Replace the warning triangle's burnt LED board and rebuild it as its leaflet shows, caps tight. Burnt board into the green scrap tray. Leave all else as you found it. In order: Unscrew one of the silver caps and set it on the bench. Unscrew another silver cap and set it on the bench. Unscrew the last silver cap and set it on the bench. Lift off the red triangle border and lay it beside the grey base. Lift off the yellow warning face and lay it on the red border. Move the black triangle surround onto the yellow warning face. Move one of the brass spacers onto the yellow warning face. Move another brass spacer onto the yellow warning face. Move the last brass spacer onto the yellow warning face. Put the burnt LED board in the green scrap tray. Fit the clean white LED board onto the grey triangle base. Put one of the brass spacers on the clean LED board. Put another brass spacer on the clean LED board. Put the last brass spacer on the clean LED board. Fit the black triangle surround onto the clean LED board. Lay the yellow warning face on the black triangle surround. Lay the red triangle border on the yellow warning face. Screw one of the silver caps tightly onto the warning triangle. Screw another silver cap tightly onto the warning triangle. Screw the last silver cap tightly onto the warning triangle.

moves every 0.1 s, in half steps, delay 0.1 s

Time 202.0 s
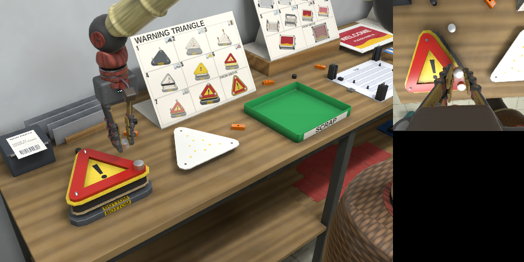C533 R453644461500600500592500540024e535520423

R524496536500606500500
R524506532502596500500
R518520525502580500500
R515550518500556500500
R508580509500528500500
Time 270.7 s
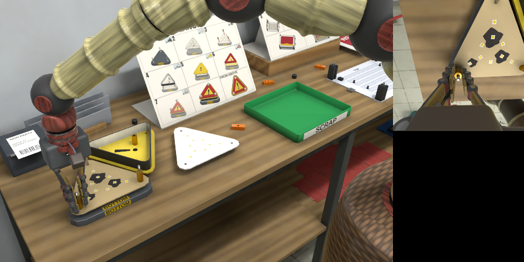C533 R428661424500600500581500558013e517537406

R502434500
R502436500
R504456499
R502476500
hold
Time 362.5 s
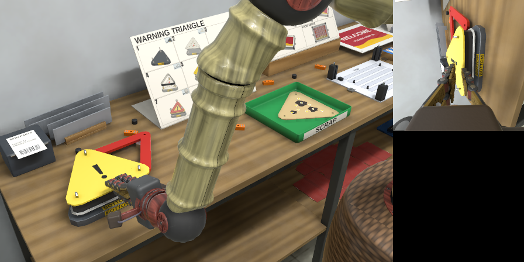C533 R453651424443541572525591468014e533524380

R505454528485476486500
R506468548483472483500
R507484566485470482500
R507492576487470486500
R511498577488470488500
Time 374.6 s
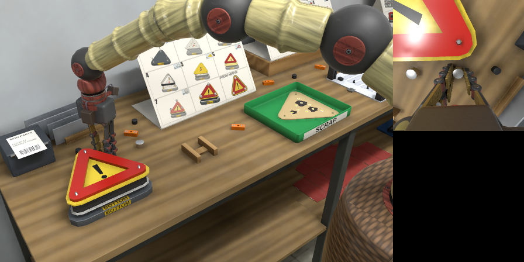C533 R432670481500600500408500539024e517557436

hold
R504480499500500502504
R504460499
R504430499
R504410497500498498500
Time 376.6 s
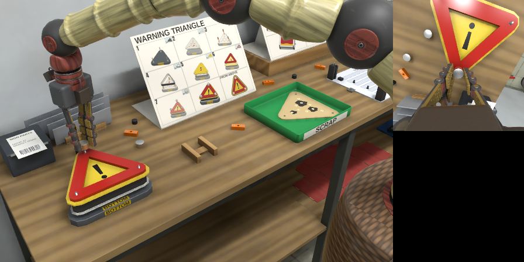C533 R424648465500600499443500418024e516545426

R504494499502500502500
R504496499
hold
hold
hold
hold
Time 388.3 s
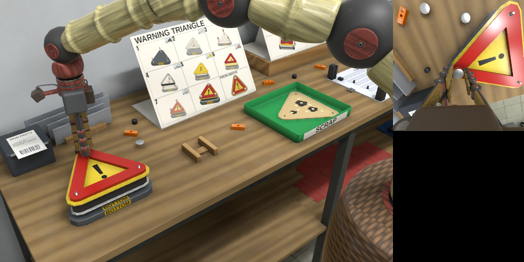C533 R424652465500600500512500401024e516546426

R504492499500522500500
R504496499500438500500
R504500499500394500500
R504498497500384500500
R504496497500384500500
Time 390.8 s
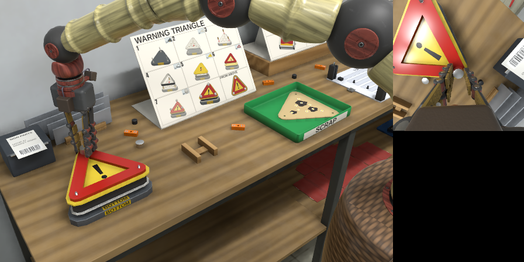C533 R424651465500600500404500529025e516546426

hold
hold
R504494499500502500504
hold
hold
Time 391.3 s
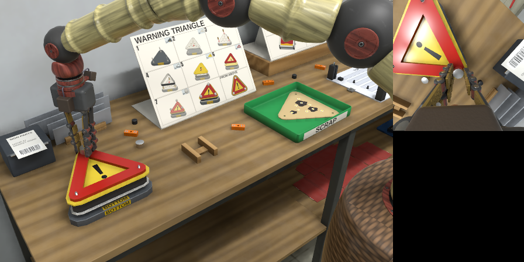C533 R424651465500600500404500529024e516546426

R504494499500546500500
R504494499500592500500
R504494499500614498500
R504494499500616498500
R504494499500616500500
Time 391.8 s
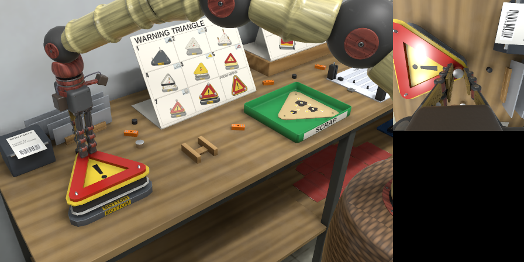C533 R424651465500600500440500580024e516546426

R504494499500616500500
R504496499500616500500
R504496497500616500500
R504496497500614500500
R504494497500614500500
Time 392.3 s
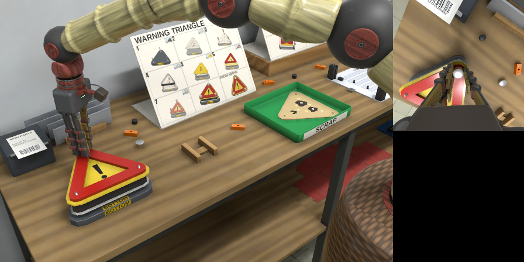C533 R424651465500600500540500592024e516546426

R504496499500616500500
R504496499500616500500
R504496499500616500500
R504494499500616500500
R504494499500616500500
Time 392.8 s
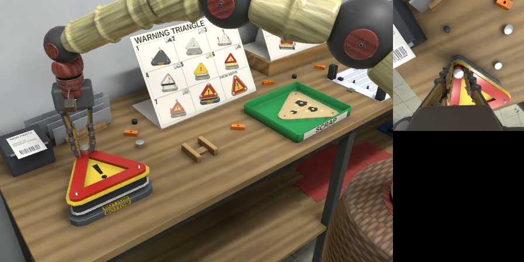C533 R424651465500600500599500512024e516546426

R504496499502616500500
R502496500502616500500
R502496500502616500500
R504496499500616502500
R504496499502616502510
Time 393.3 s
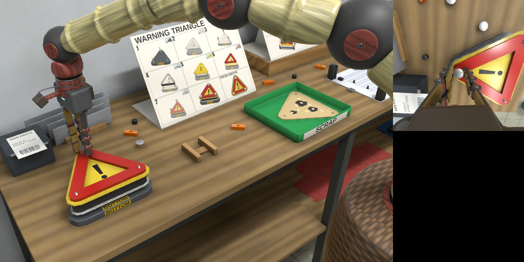C533 R424652465501600500560500420024e516547426

R504496499502616500509
R504496499502600500500
R504494499500522500500
R504494499500438502500
R504496499500394502500
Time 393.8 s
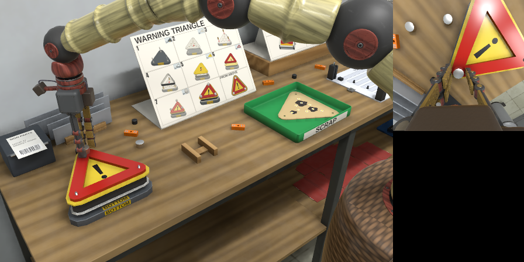C533 R424651465500600500513500401033e516546427

R504496497500384500500
R504496497500384500500
R502496500500384500500
R504496501500384500500
R504496499498384500500
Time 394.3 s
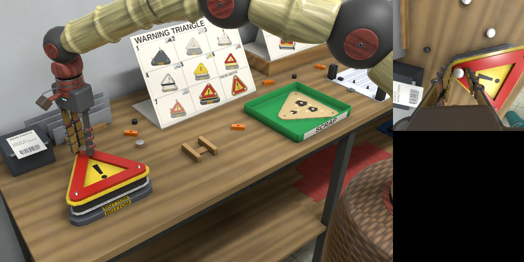C533 R424651465500600500592500462033e516546426

R504496499498384500500
R504496499500384500500
R504496499500384502500
R504494497498384500500
R504494499498386500500
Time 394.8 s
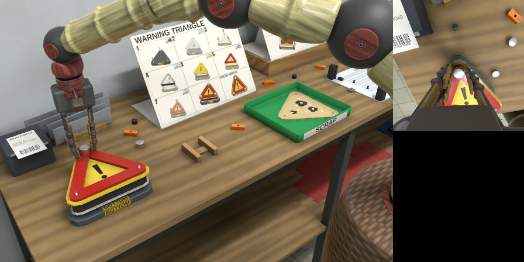C533 R424651465500600500579500561033e516546426

R504496499500386500500
R504496499500384502500
R504496499500384500500
R504496499500384500500
R504496499500384500500
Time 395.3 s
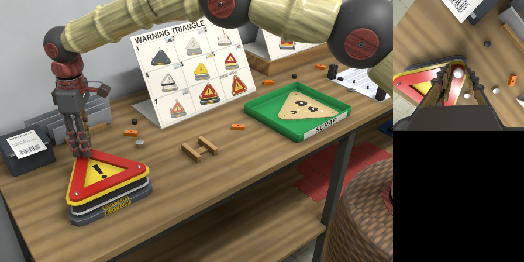C533 R424651465500600500497500600033e516546426

R504496499498384500500
R504496499498384500500
R504496499500386502500
R502494500500386502500
R504494497500384500500
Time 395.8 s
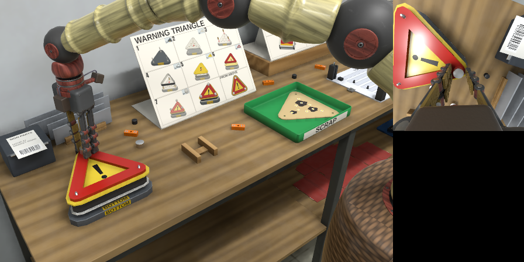C533 R424651465500600500408500539033e516546426

R504496499500384500484
R504496499498384500500
R504496499498392500500
R504496499500432500500
R504496499500474502500
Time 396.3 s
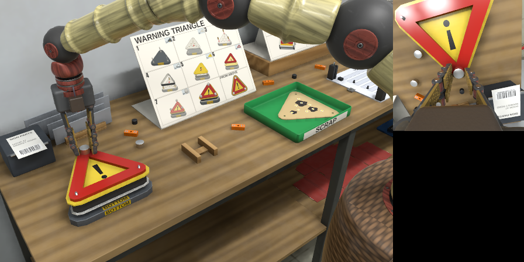C533 R424652465501600500413500450025e516547426

hold
hold
R504494499500500500500
R504494499500500500504
hold
hold
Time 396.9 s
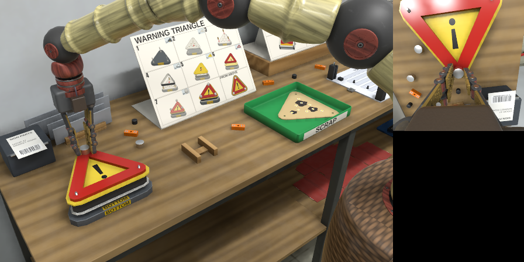C533 R424652465500600500415500448024e516546426

R504494499500532500500
R504494499500562500500
R504494499500576500500
R504494499500576500500
R504494499500576500500
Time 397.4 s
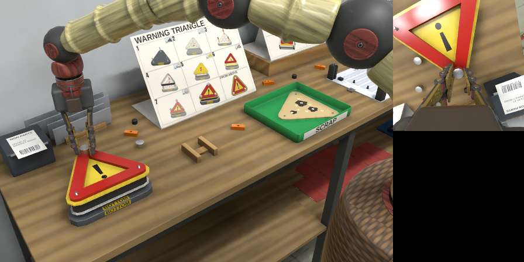C533 R424652465500600500401500488024e516546426

R504494499502578500500
R504494499502578500500
R504494499500576500500
R504494499500576500500
R504494499500576500500
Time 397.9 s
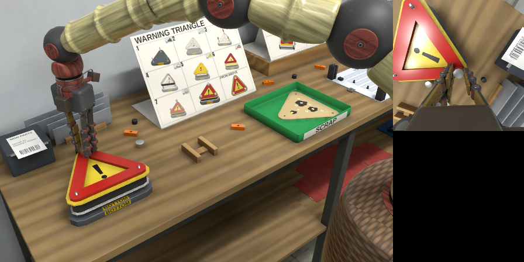C533 R424652465500600500413500549024e516546426

R504494499500578500500
R504494499500578500500
R504494499502576500500
R504494499502576500500
R504494499500576500500
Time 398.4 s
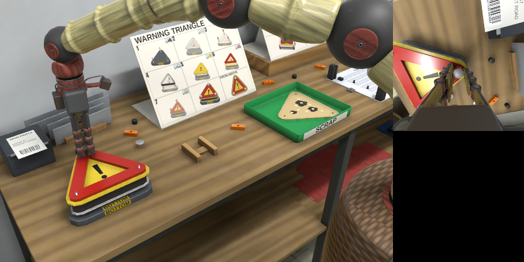C533 R424652465500600500471500596024e516546426

R504494499502578500500
R504494499502578500500
R504494499502576500500
R504494499502576500500
R504494499502576500500
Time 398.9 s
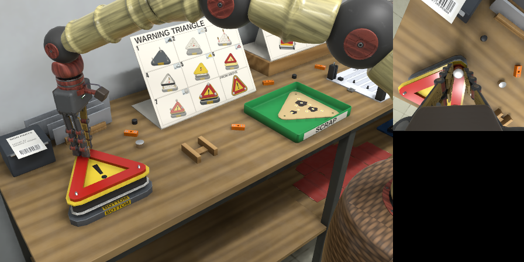C533 R424652465500600500539500592024e516546427

R504494499502578500500
R504494499502578500500
R504494499502576500500
R504494499502576500500
R504494499502578498500
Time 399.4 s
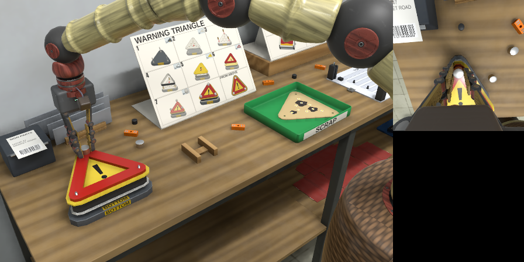C533 R424652465500600500586501552024e516546426

R504494499502578498500
R504494499502578498500
R504494499500574500500
R504494499500558500500
R504496499500484500500
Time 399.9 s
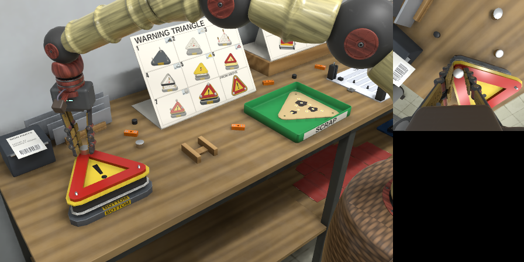C533 R424652465500600500598500481024e516546426

hold
hold
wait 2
R504496497500498500514
hold
hold
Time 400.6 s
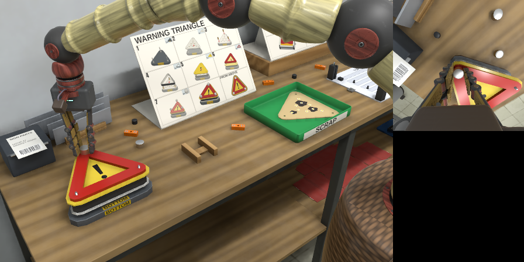C533 R424652465500600500600500493024e516546426

hold
hold
hold
hold
hold
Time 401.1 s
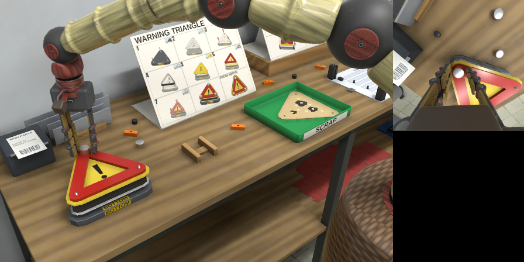C533 R424652465500600500600500493038e516546426

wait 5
R504498499
hold
hold
R504480499
R506464499500496500500
R510454500500480500500
R520462501500460500500
R531474505500434502500
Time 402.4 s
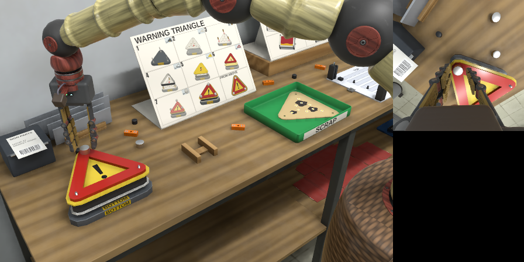C533 R425646465500600500600500503038e518541426

R541488505498412500500
R548496506498398500500
R546496508500392500500
R548496508500390500500
R548494506500390500500
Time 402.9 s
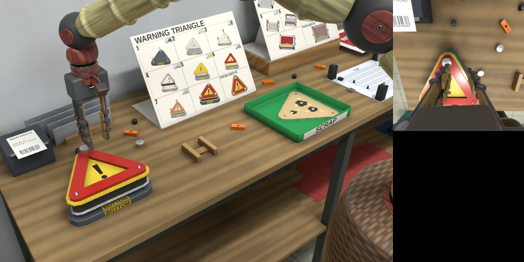C533 R435644466500600500564500577038e525532426

R550496506500392500500
R548496506500392500500
R548496506500390500500
R548496508500390500500
R548496506500392500500
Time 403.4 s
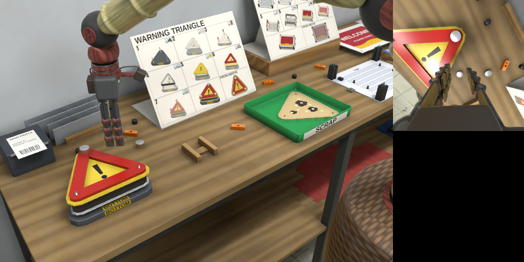C533 R447644468499600500471500596038e532524427

R548498506500394500500
R541508505500404500500
R535526504500422500500
R521556503500452500500
R510576500500480498500
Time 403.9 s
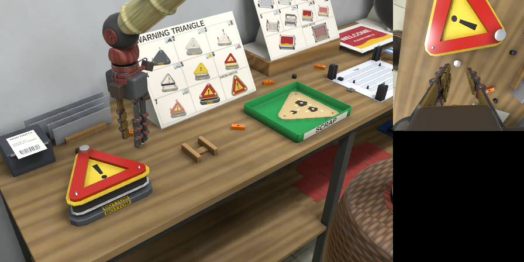C533 R457648469499600500410500543038e535523428

R506570499
R502544500
R504516499502500502500
hold
R504494499500500502500
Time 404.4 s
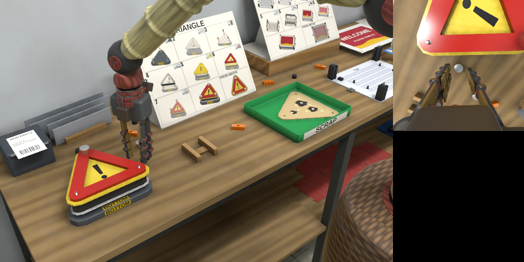C533 R458662470500600500408500539038e532528430

hold
R502498500
hold
hold
hold
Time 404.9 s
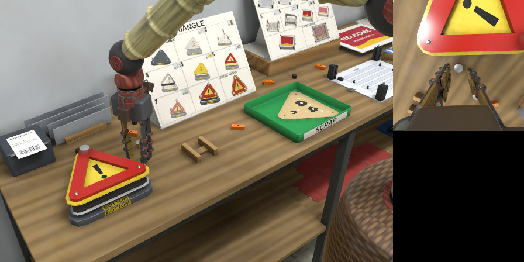C533 R458662469500600500408500539038e532529430

R502496500
hold
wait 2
R502512498
R502528498500502500500
R504538499
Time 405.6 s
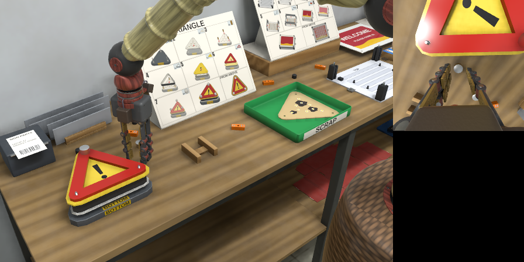C533 R457665469500600500408500540038e530531430

R502532500500500500479
R504520499
hold
hold
R504496499
